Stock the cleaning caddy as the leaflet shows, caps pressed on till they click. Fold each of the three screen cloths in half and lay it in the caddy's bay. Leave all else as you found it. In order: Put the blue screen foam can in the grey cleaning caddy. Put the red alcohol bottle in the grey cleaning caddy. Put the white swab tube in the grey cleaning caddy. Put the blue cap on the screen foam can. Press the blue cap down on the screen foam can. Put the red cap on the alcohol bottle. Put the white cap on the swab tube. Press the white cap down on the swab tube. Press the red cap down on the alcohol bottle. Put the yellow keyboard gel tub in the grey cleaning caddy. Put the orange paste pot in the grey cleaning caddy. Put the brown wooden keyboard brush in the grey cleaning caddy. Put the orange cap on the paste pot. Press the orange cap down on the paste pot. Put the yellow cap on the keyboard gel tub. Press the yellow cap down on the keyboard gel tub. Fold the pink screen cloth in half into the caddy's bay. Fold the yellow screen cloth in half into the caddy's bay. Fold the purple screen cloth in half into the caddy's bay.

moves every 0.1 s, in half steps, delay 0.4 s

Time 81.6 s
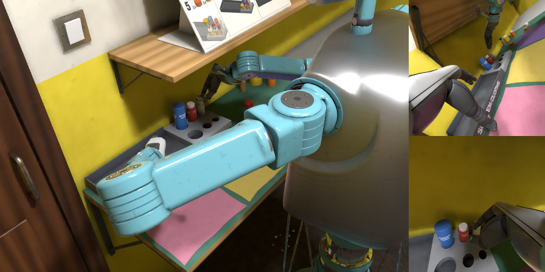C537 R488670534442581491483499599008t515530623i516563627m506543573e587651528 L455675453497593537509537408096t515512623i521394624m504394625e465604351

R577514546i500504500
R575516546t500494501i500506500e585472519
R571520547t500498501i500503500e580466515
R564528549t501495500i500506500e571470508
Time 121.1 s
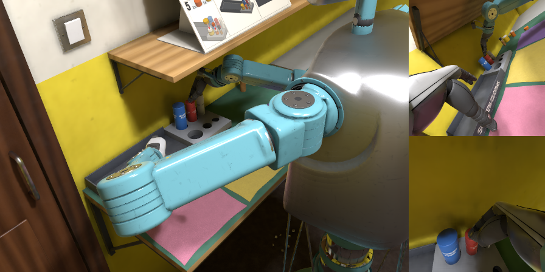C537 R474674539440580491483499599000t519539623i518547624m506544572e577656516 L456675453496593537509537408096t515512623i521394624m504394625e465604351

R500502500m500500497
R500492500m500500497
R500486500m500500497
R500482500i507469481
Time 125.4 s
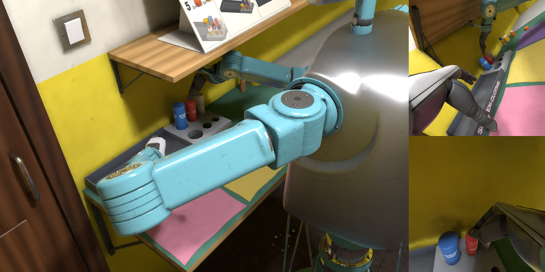C537 R474671539442581491483499599000t518543624i517550625m507543566e576655517 L455675453497593537509537408096t515512623i521394624m504394625e465604351

Rt500521490i505477489m500501497
R508500501t499513493i503485493
R518500502t498508495i502490496
R535500504t498504497i501495498m500499502e532506519
R549500505t498498499i500503500m500499508e545508525
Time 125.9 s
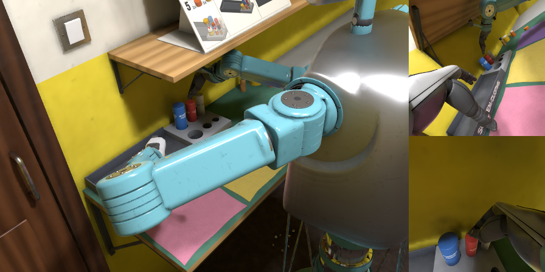C537 R474671539442581491483499599000t518542624i517550625m507544563e576655517 L455675453497593537509537408096t515512623i521394624m504394625e465604351

R561498509t498488500i499513501
R570500512t498491500i499510501m500500510
R572500518t499488501i499512501m500500507
R571500526t499495501i499506500
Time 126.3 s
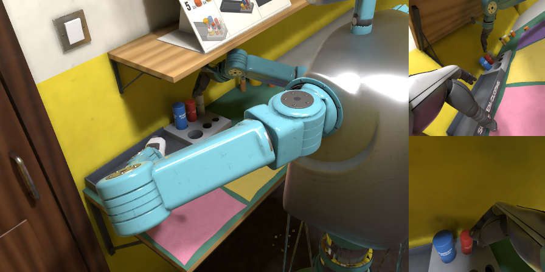C537 R479671539442581491484499599000t517541623i517551625m507544562e580655519 L455675453497593537509537408096t515512623i521394624m504394625e465604351

R570500537t500493501i499508500
R569502543t500498501i499504500e573490526
R567502547t500495500i500507500
R568502551t500498500i500503500
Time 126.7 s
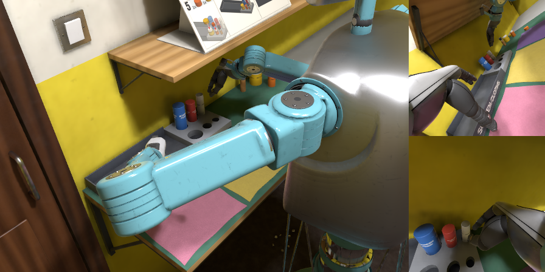C537 R494671542442581491483499599008t515530623i516563626m507543573e593658523 L456675453497593537509537408096t515512623i521394624m504394625e465604351

R568502551t500494500i500507500
R568502551t500498500i500503500
R566502551t500493500i500507500
R566504551500502500500t500498501i500502500e568468517
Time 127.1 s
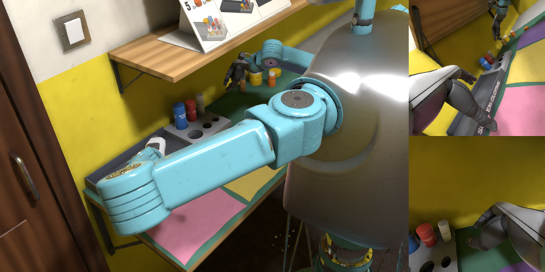C537 R508671551442581491483499599017t515525624i515570626m507543574e608657527 L455675453497593537509537408096t515512623i521394624m504394625e465603351

R562504556500506500500t500493501i500506500
R559502560500508500500t500498500i500501499
R553504563502512500500t500494500i500505500
R551504565502516500500t500499500i500500499
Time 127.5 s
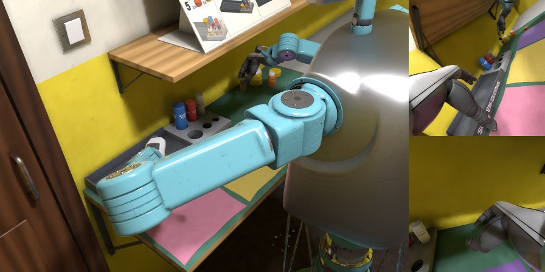C537 R522671562442581491483499599024t515520624i515576626m507543574e623653530 L455675453497593537509537408096t515512623i521394624m504394625e465604351

R550506567500516500500t500494500i500505500
R548506569500516500500t500497500i500502500
R548504569502516500500t500493500i500506500e517482506
R547504565502518500500t500498500i500501500e515482506
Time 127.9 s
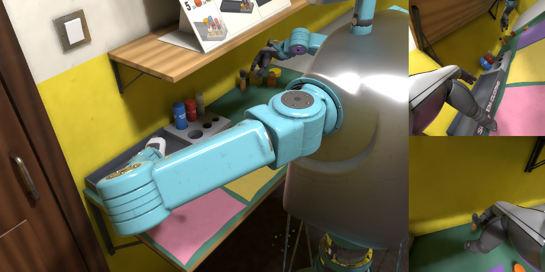C537 R534672575441581495490498600031t515516624i515580626m507543574e634647532 L455675453497593537509537408096t515512623i521394624m504394625e465604351

R543504560502516500500t500494500i500505500
R536504550502512500500t501497500i500503500
R524502538502510500500t500496500i500504500
R517502524
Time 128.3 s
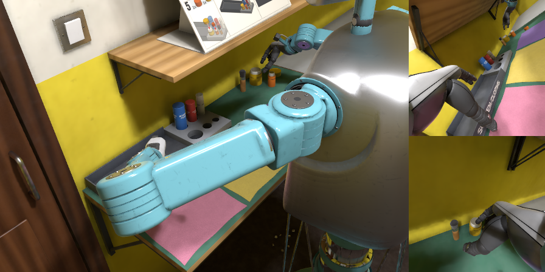C537 R545673589441581503502498600038t515510625i515584626m507543574e639643533 L455675453497593537509537408096t515512623i521394624m504394625e465604351

R507500511500504498500t500498500
R502500504
R500500500500500500500
hold
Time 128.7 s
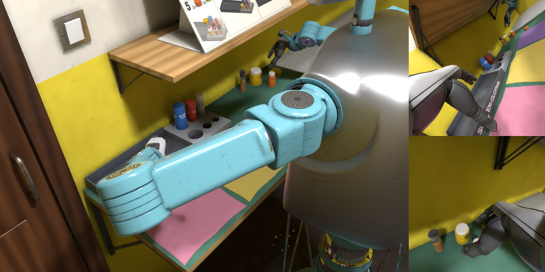C537 R551673599441581508510497599044t515507625i515588626m507543574e641641534 L455675453497593537509537408096t515512623i521394624m504394625e465604351

hold
Ri500501500m500500501
Rt500496500i501505500m499501511
Rt500490500i504512500m498512533
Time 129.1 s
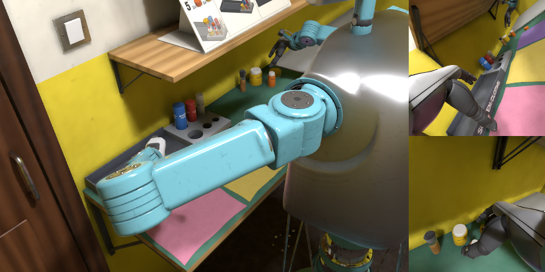C537 R552673600442581509511497599046t515505625i515588626m507543574e641641534 L455675453497593537509537408096t515512623i521394624m504394625e465604351

Rt500485499i505514499m498541547
Rt500486498i505511498m498555539
Ri503506498m499547519
Rm500530503
Rm500514500
Ri500501500
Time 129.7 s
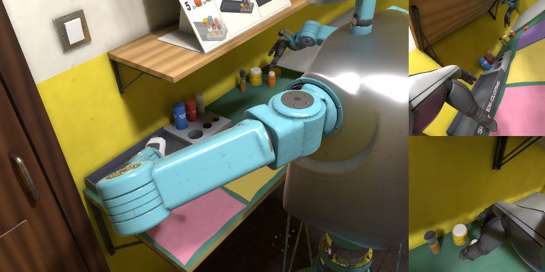C537 R552673600442581509511497599066t515496625i518600626m505553606e641641534 L455675453497593537509537408096t515512623i521394624m504394625e465604351

hold
hold
hold
hold
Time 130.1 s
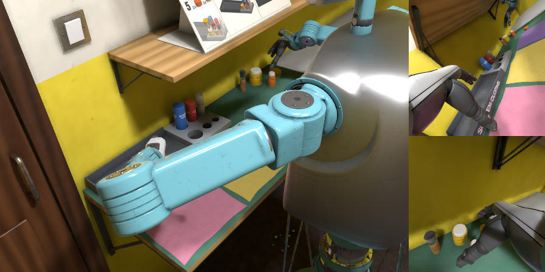C537 R552673600442581509511497599096t515488623i521605624m504604625e641641534 L455675453497593537509537408096t515512623i521394624m504394625e465604351

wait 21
R498502502t500501500i500499500
R496504504t500503501i500497501m500498500
R495506507i500498501
R493510507t500504501i500496501
R491514509t500505501i500496501m500501500
R489514513t500510502i500493502m500499500
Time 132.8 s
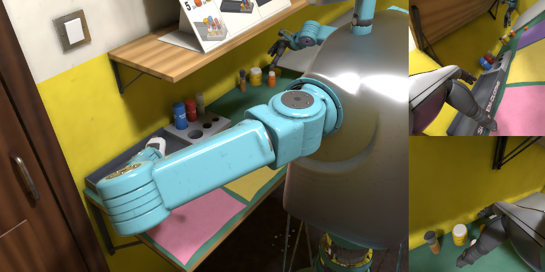C537 R552673600442581509511497599096t515488623i521606624m504606626e641641534 L455675453497593537509537408096t515512623i521394624m504394625e465604351

R487514513t500503501i500497500m500496500
R487516513t500503500i500496500
R489516513m500496500
R489514513t500502499i500498499m500496499
